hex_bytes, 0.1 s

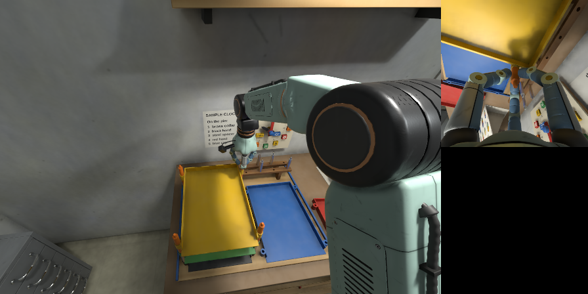R 86 482 463, 1 100 2, 5 -2 100, 16, tips 0 -14 145, 14 8 146, -15 9 145. Base. Head -8 40. Camera 710, 0 65 76, 100 0 0

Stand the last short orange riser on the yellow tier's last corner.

7DE7FA72F800800800DD08007F3806800800800800800800800800800800800
